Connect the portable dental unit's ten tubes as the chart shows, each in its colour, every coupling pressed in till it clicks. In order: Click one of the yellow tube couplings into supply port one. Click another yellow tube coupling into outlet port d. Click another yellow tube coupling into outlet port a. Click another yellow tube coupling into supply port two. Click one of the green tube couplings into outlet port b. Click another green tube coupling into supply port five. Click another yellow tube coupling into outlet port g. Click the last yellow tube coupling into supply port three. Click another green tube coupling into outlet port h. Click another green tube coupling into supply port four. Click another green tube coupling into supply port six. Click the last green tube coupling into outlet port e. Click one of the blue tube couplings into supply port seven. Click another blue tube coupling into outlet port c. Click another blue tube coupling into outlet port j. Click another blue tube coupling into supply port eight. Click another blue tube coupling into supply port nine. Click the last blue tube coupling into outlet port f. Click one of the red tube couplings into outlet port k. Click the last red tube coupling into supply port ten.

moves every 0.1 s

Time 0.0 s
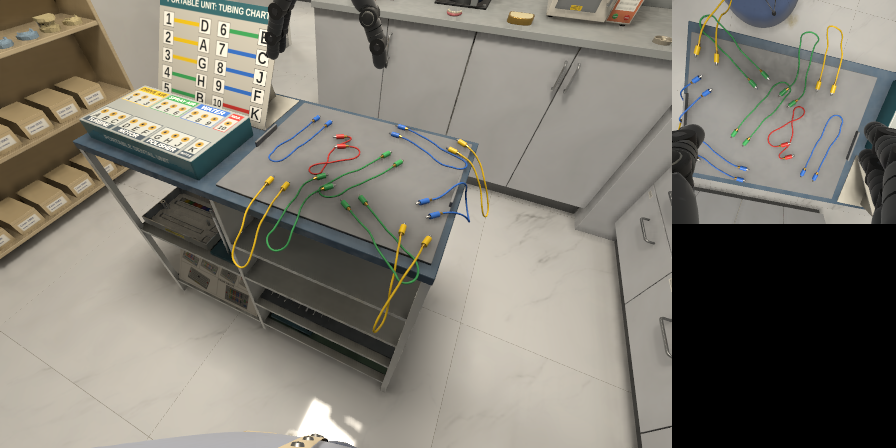C549 R492551393500600500404500528152t500408677i515590678m485590678e574451316 E516549

R499499499
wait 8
R498497499t500501500i500499500m500499500
R498487499t500509500i500491500m500491500e493493494
R498478499t500512500i500488500m500488500e486482483
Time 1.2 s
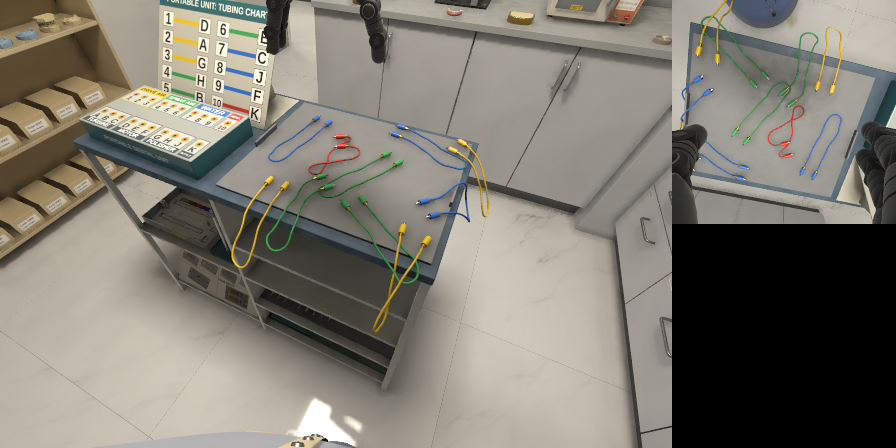C549 R492547392500600500404500527149t500413677i515585679m485585679e573449314 E516549

R498483499t500511500i500489500m500489500e488485486
R498493499t500509499i500490499m500490499
Rt500507500i500489500m500489500
Rt500506500i500489500m500489500
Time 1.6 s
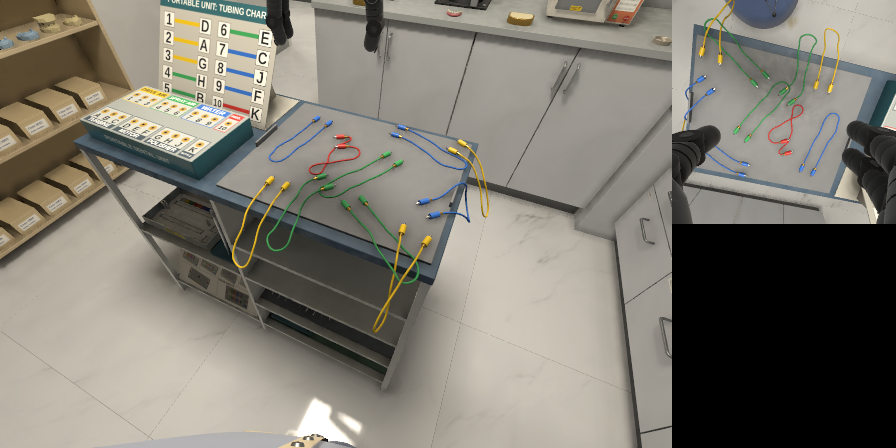C549 R492545393500600500404500527123t500425677i515571678m485571678e570445310 E516549

Rt500506500i500489500m500489500
Rt500507500i500489500m500489500
R498498498t500507500i500489500m500489500
R498498498t500508500i500489500m500489500
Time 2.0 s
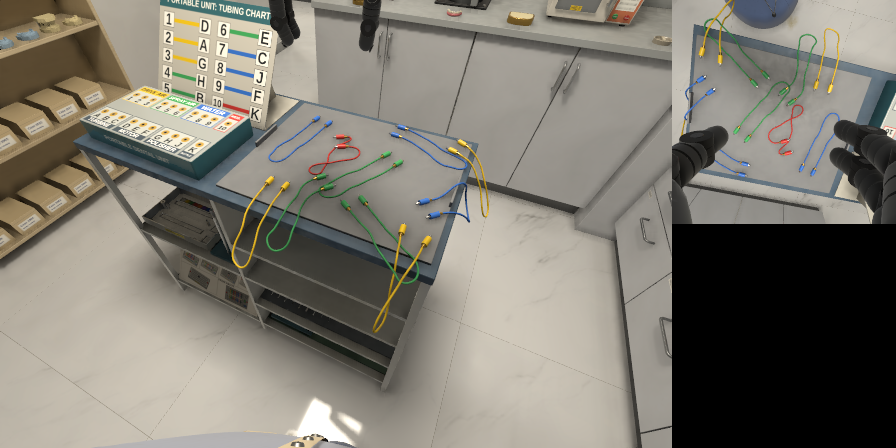C549 R492544392500600500404500528102t500433677i515558678m485558678e570445310 E516549

R498498498t500508500i500489500m500489500
Rt500509500i500488497m500488497
Rt500509500i500488492m500488492
Rt500509499i500488486m500488486
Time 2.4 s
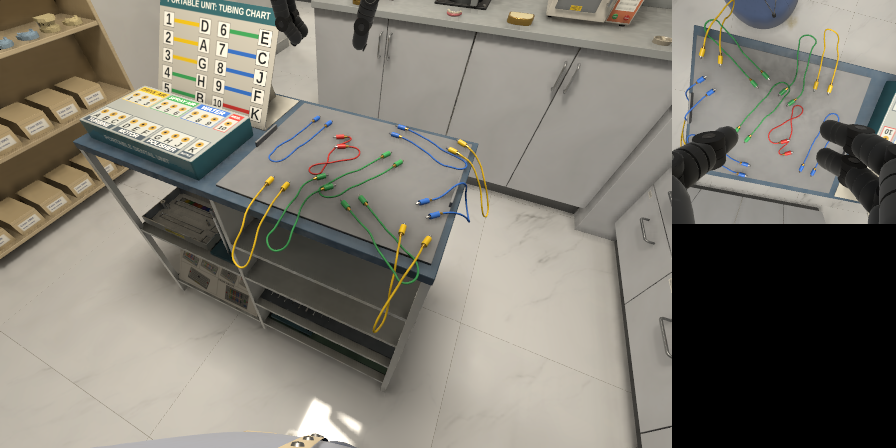C549 R492544392500600500404500528076t500444677i515542673m485542673e570445310 E516549

Rt500509500i500488485m500488485
R498497499t500511494i500490489m500490489
R498494499t500512489i500490495m500490495e498497502
R498491499t500512485i500491499m500491499e499493502
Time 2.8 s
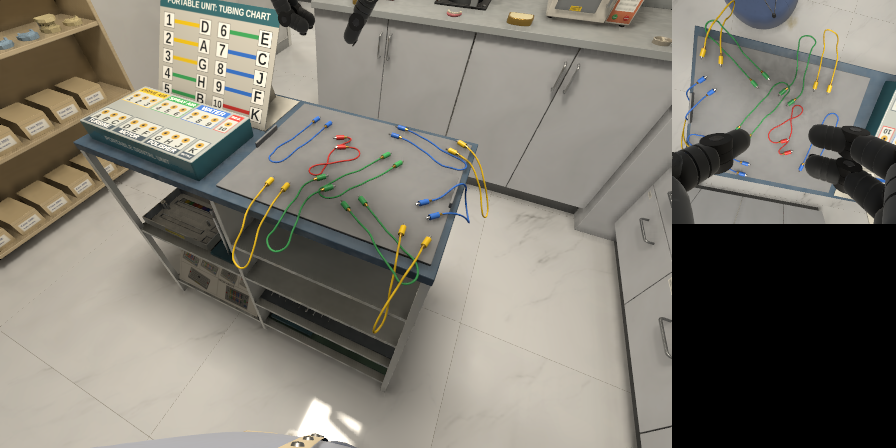C549 R492544392500600500404500528049t500458669i515529660m485529660e570445310 E516549

R499488499t500512487i500495500m500495500e499490503
R499486499t500510492i500495500m500495500e499488503
R499482499t500507497e499485503
R499479499t500506499e499482502
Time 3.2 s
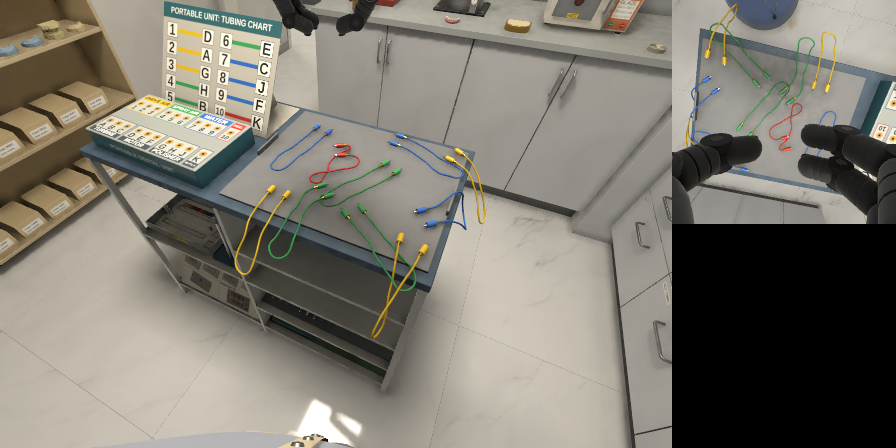C549 R492544392500600500404500528031t500470659i515523660m485523660e570445310 E516549

R498477499t500505500e498480501
R498474499e497480500
R498475499t500504499i500498499m500498499e497481501
R499479499t500506498i500496498m500496498e499482502
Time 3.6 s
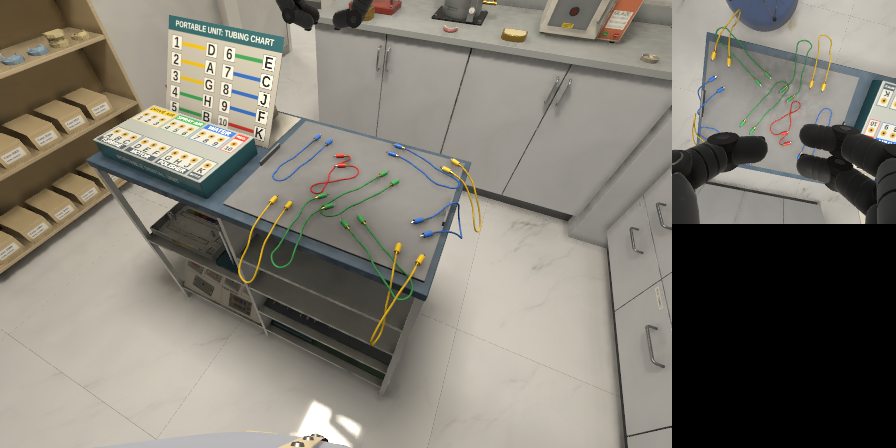C549 R492542392500600500404500528025t500475658i515522660m485522660e570445309 E516549

R499481499t500500499i500499500m500499500e499482503
R499479500t500500501i500501501m500501501e498481502
R498478499i500502501m500502501e498481502
R498480498e499482503
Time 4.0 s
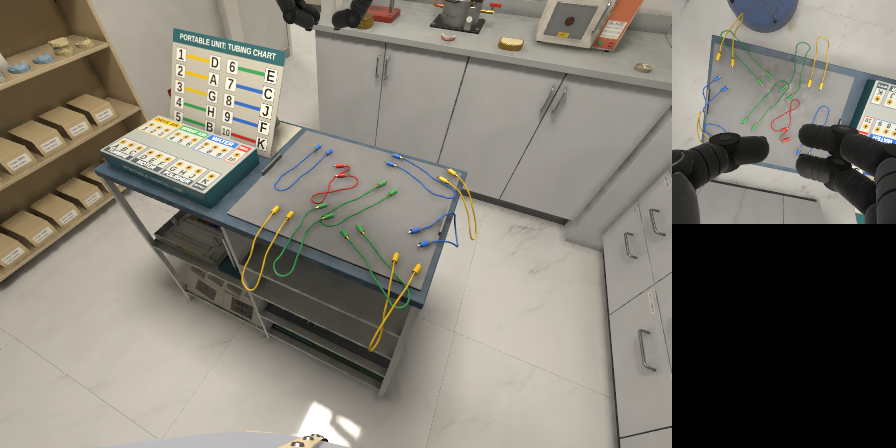C549 R492542392500600500404500528024t500475659i515522660m485522660e570445309 E516549

R498480499e499482503
R499478500e499481502
R499479499e499481502
R498479499e499481502
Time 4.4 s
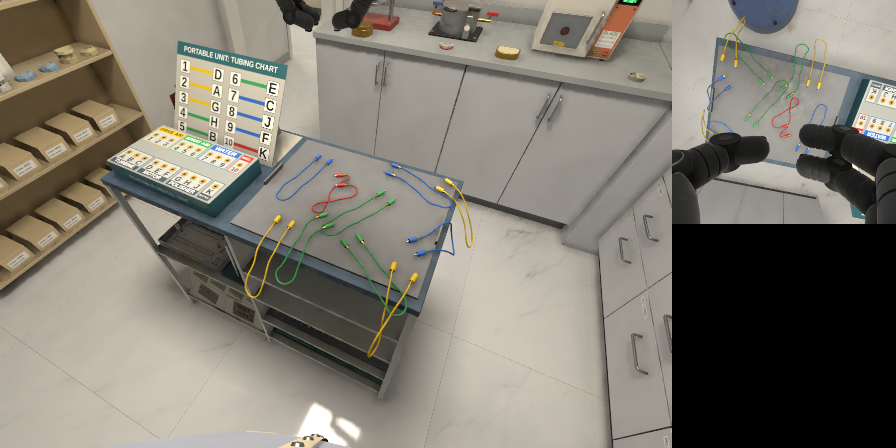C549 R492542392500600500404500528025t500475659i515522660m485522660e570445309 E516549

R498479499e499482503
R498479499e499482503
R498478499e499481502
R498478499e499481502
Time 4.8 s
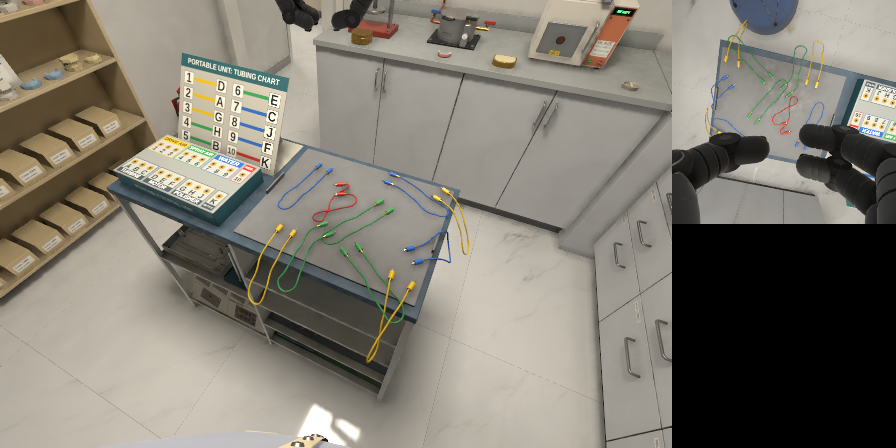C549 R492542392500600500404500528025t500475659i515522660m485522660e570446309 E516549

R499480499e499482502
R499481499e499482502
R498480499e499482502
R498479499e499482503
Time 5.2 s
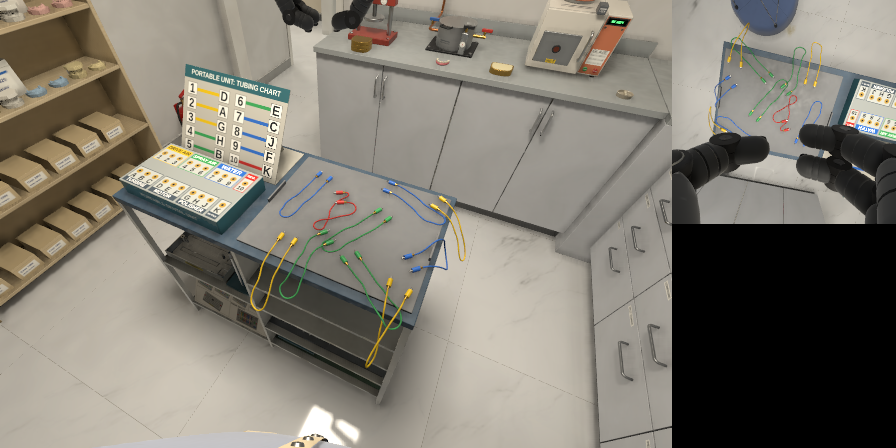C549 R492542392500600500404500528025t500475659i515522660m485522660e570445309 E516549

R498478499e499481502
R498478499e499481502
R499478499e499481502
R499479499e499482503
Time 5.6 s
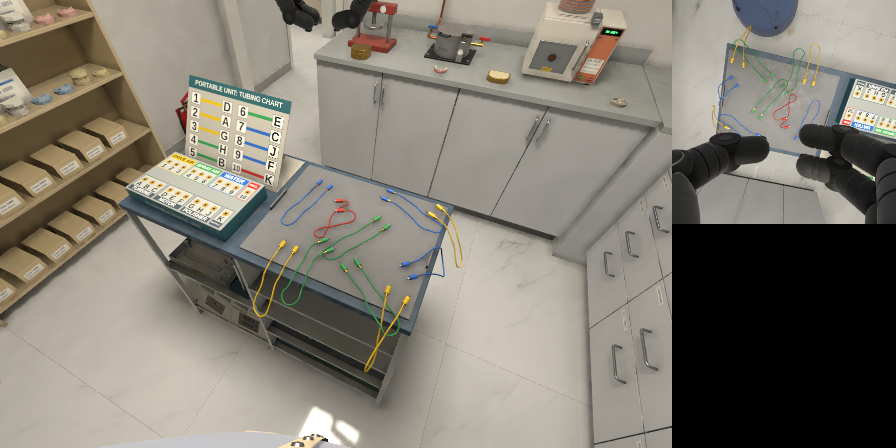C549 R492542392500600500404500528025t500475659i515522660m485522660e570445309 E516549

R498479499e499482502
R498480499e498482502
R498479499e498482502
R498480498e499482503
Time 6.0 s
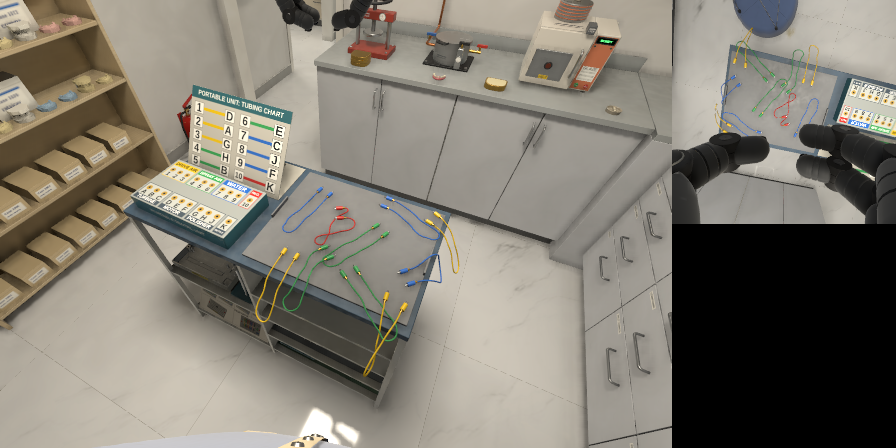C549 R492542392500600500404500528025t500475659i515522660m485522660e570445309 E516549

R498479498e499481502
R498478499e499481502
R498478499e498481502
R498480499e499482503
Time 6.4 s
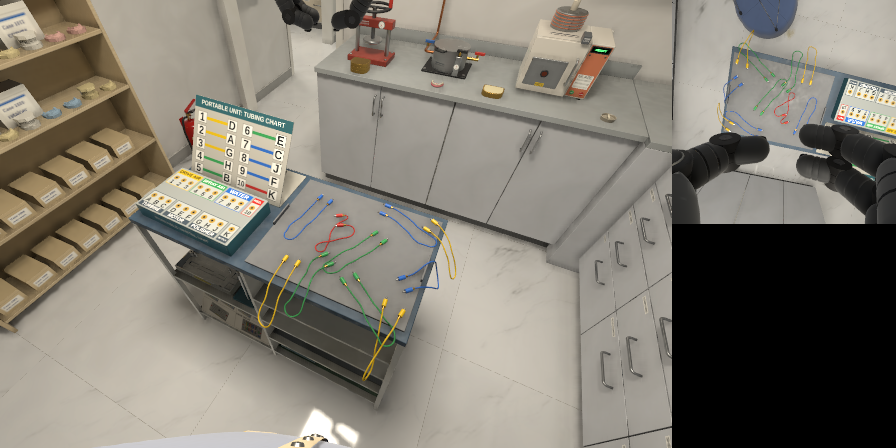C549 R492542392500600500404500528025t500475659i515522660m485522660e570445309 E516549

R498479499e499482503
R499479499e499482503
R499479499e499481502
R498479499e498481502
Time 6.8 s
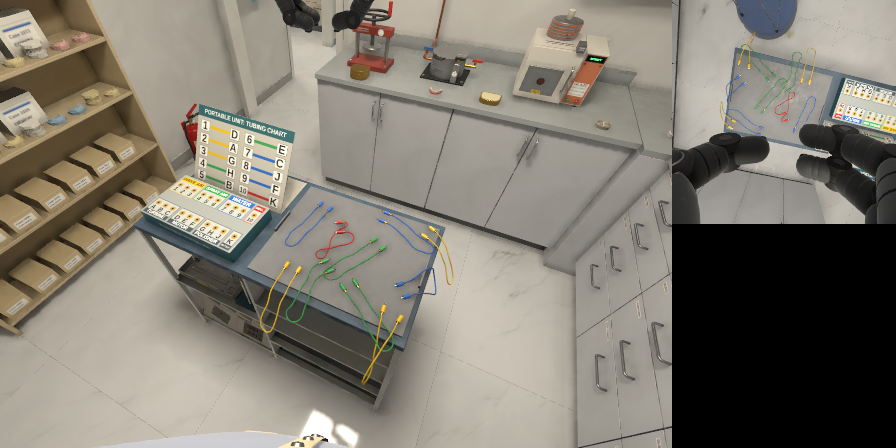C549 R492542392500600500404500528025t500475659i515522660m485522660e570446309 E516549

R498479499e498482503
R498481499e499483504
R498484499e500484505
R498488499e500487504
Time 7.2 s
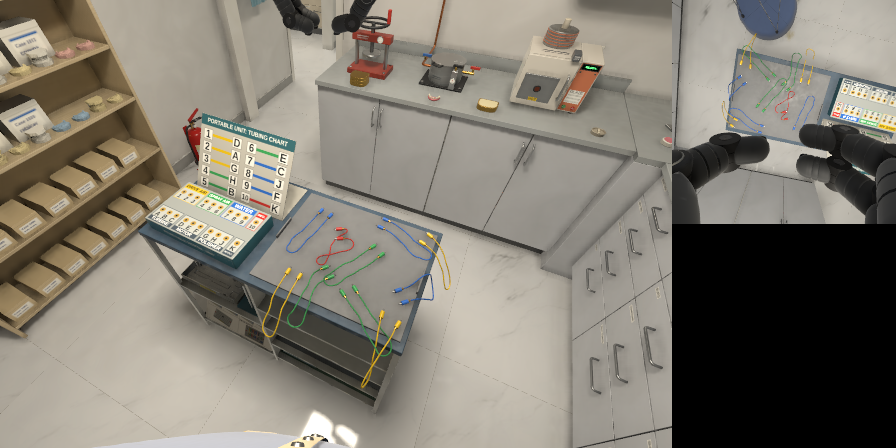C549 R492544392500600500404500528025t500475659i515522660m485522660e570446310 E516549

R498491499e499492503
R498494499e499497502
hold
hold
hold
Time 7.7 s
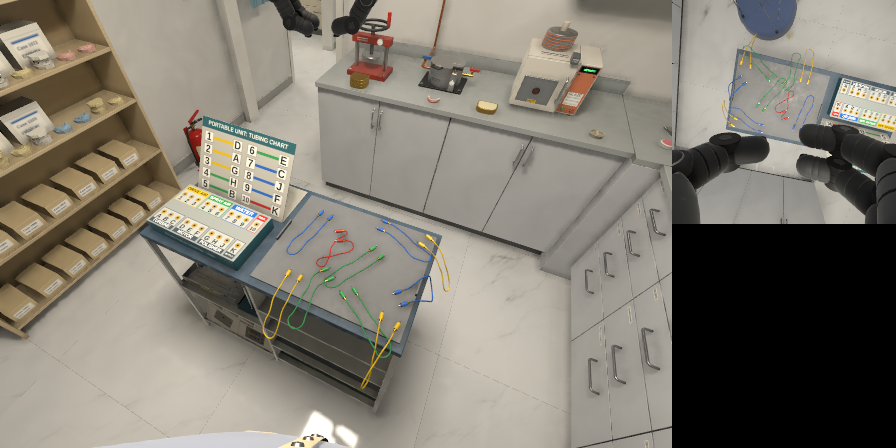C549 R492544392500600500404500528025t500475659i515522660m485522660e570445310 E516549

B501502501
B504509504
B509518507
B513526510
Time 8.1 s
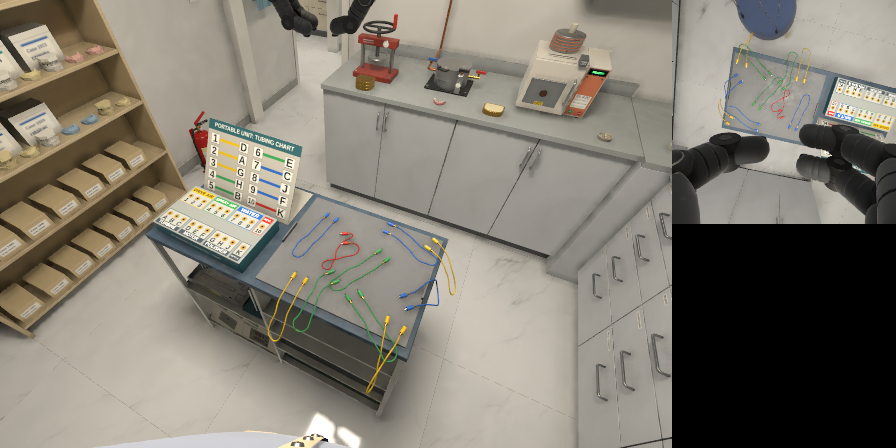C549 R491544393499600501404499528025t500475659i515522660m485522660e569445310 E516549

R494501503 B516534513
B519542516
B522549519
B525554521
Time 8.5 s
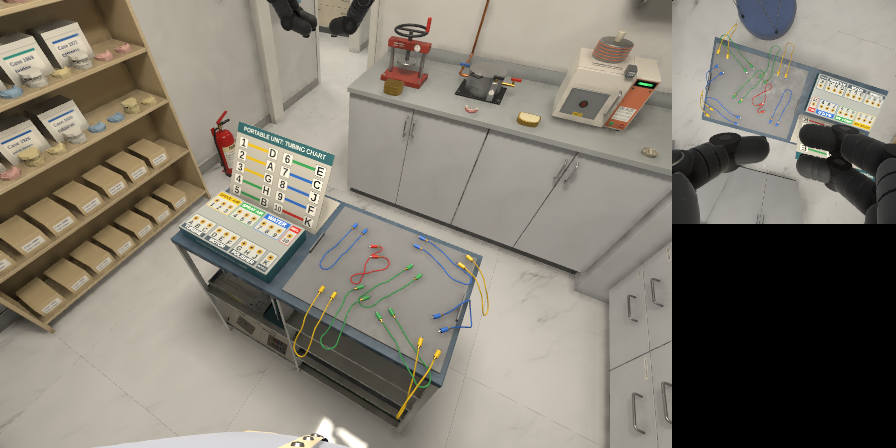C549 R491544392500600500404500528025t500475659i515522660m485522660e572445308 E516549

B526557522
B527559523
B528561524
B528561524
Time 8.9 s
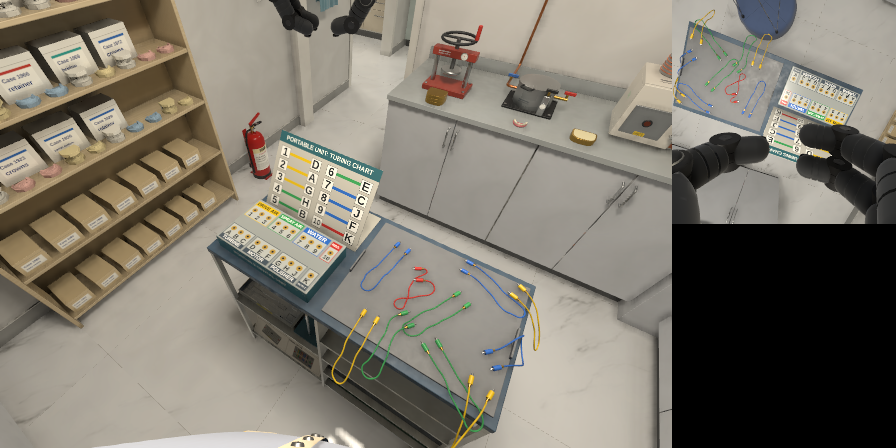C549 R491544392500600500404500528025t500475659i515522660m485522660e570445309 E516549

B527559523
B526556522
B524552520
B521546518
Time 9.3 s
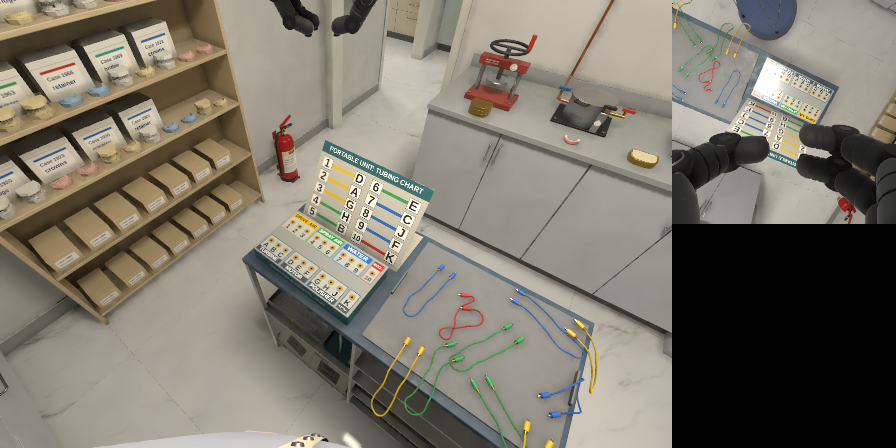C549 R492544391500600500404500528025t500475659i515522660m485522660e574445306 E516549

B518539515
B515532512
B511524509
B507515506
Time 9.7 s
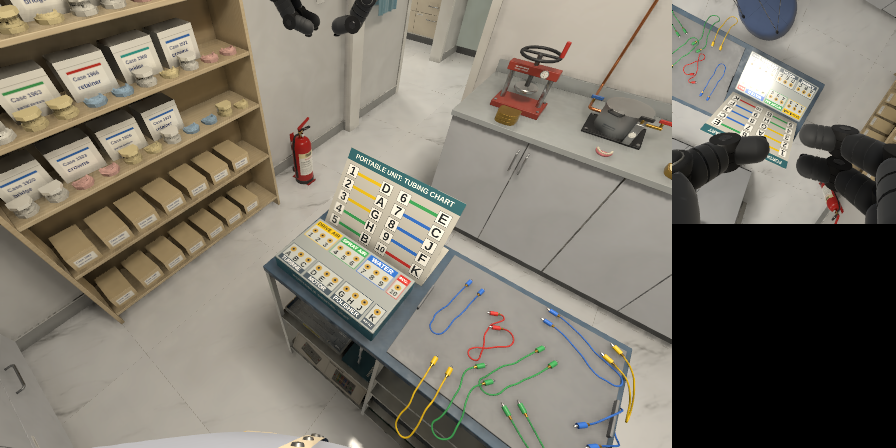C549 R492544391500600500404500528025t500475659i515522660m485522660e572445307 E516549

hold
hold
hold
hold
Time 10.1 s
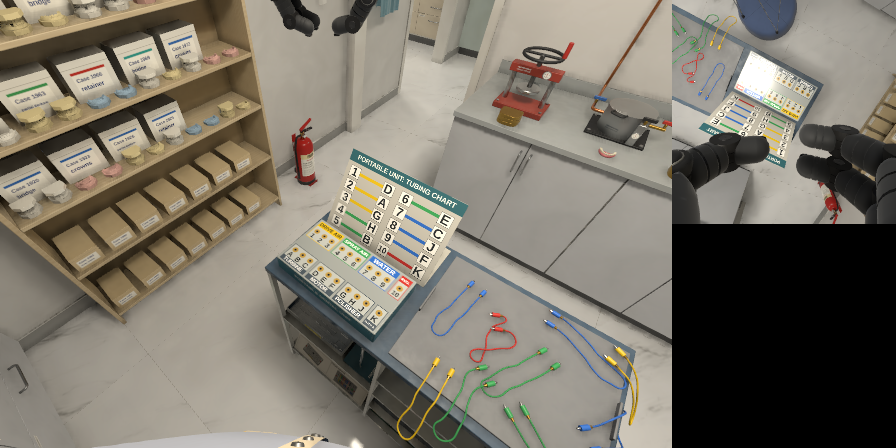C549 R492544392500600500404500528025t500475659i515522660m485522660e570445310 E516549

hold
hold
hold
hold
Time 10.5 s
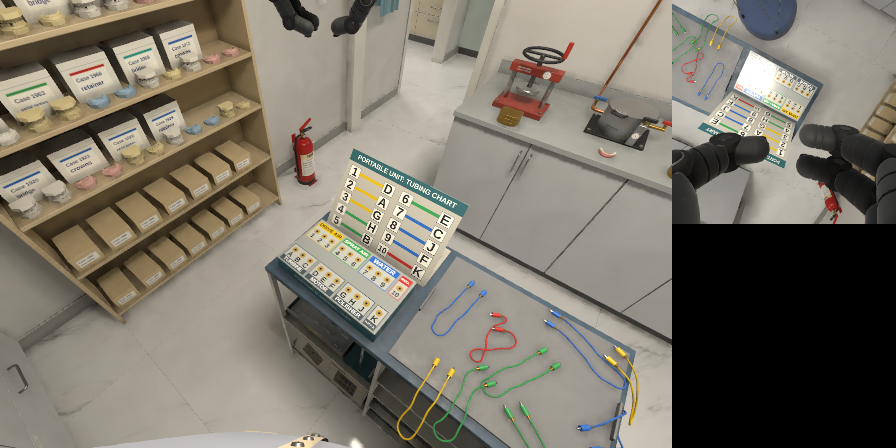C549 R492544392500600500404500528025t500475659i515522660m485522660e570445309 E516549

hold
R499499498 E498500
E482504
E452511
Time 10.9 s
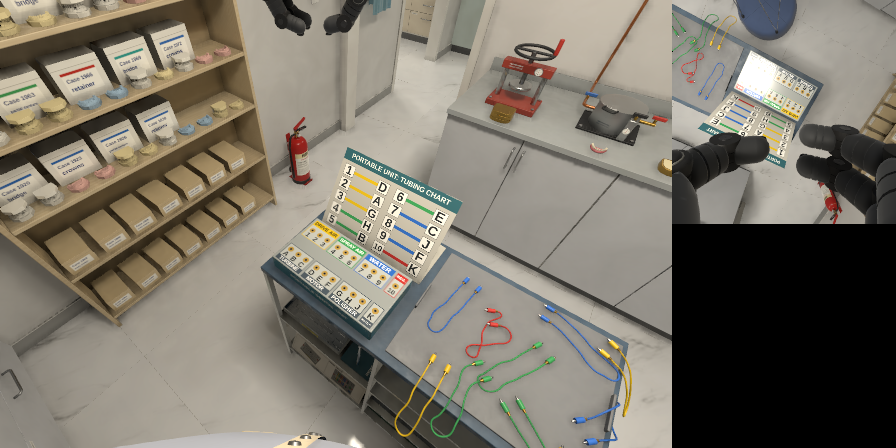C550 R485544392500600500403500524025t500475659i515522660m485522660e567445313 E514549

E418519
E392525
E382527
E390525
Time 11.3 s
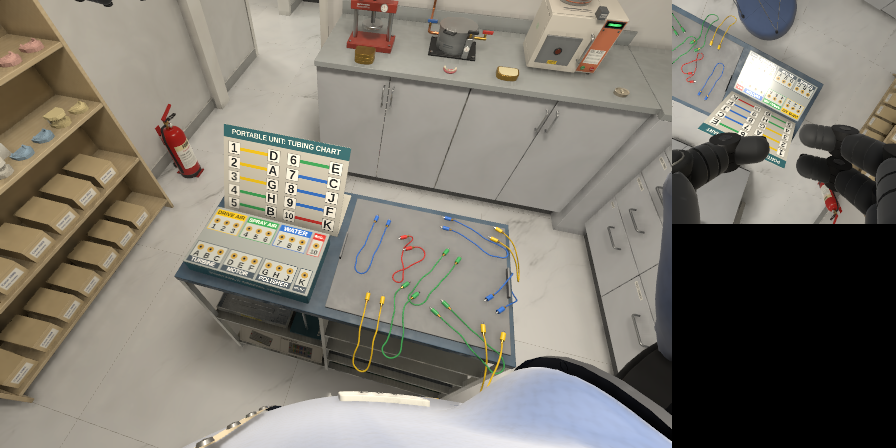C556 R417542372500600500402500479025t500475659i515522660m485522660e525443336 E488555

E416520
E450512
hold
hold
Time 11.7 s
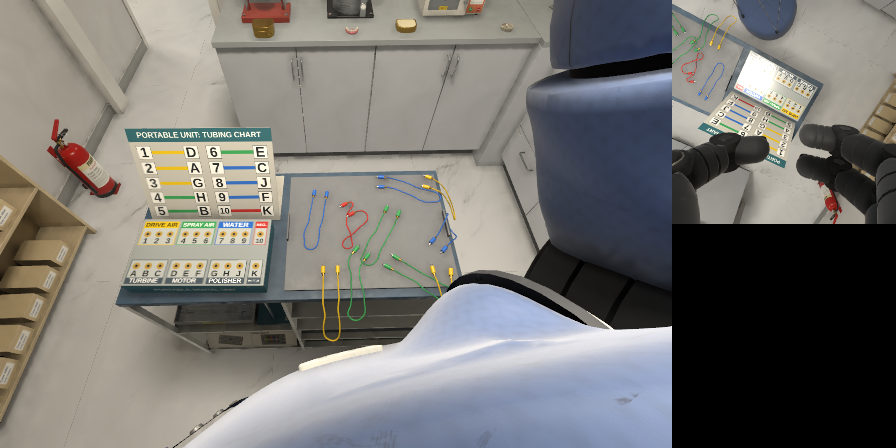C559 R387541350500600500410500457025t500475659i515522660m485522660e501442340 E475558

hold
hold
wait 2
R511504502500501500500
R524509507500503500500
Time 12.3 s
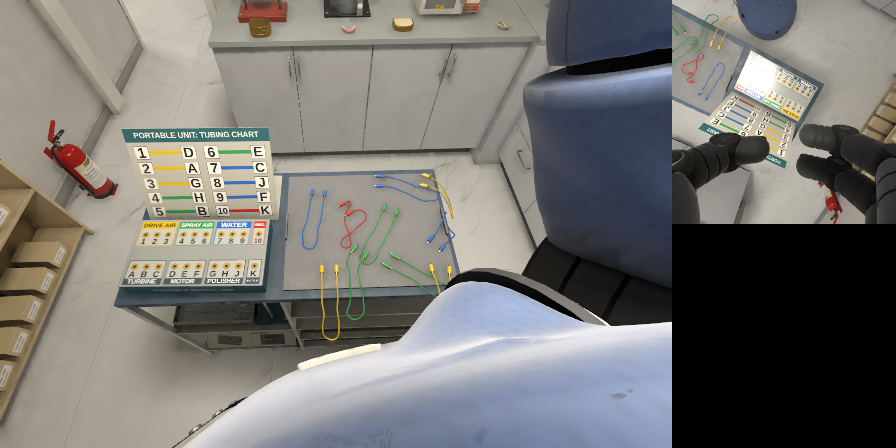C559 R389542351500600500410500457025t500475659i515522660m485522660e503442342 E475558

R536514513500507500500
R544517517499511500500e537509528
R549520518499513500500e543511529
R552521518499514500500e546514530
